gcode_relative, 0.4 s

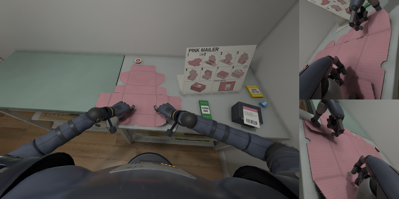R 406 -44 819, 16 16 -97, 67 71 22, 31, tips 16 15 107, 16 79 107, 6 44 74, -10 40 66, -21 39 59. L 407 160 809, 16 -9 -98, -68 71 -18, 30, tips 16 -16 107, 16 -78 108, 6 -44 74, -10 -40 66, -21 -39 59. Base. Head 4 58. Camera 118 4 1458, 53 3 -85, 6 -100 0

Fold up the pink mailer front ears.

T1 G91 G1 X0.5 Y26.1 Z28.8 A5.4 B0.0 C0.1 S30.8
T2 G91 G1 X0.0 Y0.0 Z0.0 A0.0 B0.0 C0.0 S31.5
